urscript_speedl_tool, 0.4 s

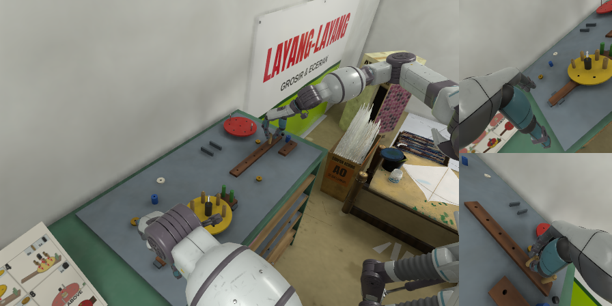R 255 784 1131, -5 100 1, -95 -5 31, 4, tips 21 44 153, 34 70 155, 9 68 154. L -126 676 425, 1 100 0, 65 0 -76, 119, tips 21 14 152, 34 -129 154, 9 -130 155. Base. Camera 1677, 4 63 78, 100 -7 0

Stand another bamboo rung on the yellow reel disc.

speedl(in_tool([0.000, 0.003, -0.050, 0.00, 0.00, 0.00]), a=5) # right
rq_move(255) # right
set_thumb([0.000, 0.000, 0.000]) # right
set_index([0.000, 0.000, 0.000]) # right
set_middle([0.000, 0.000, 0.000]) # right
speedl(in_tool([0.000, 0.000, 0.000, 0.00, 0.00, 0.00]), a=5) # left
rq_move(0) # left
set_thumb([0.000, 0.000, 0.000]) # left
set_index([0.000, 0.000, 0.000]) # left
set_middle([0.000, 0.000, 0.000]) # left
set_base([0.000, 0.000, 0.000])
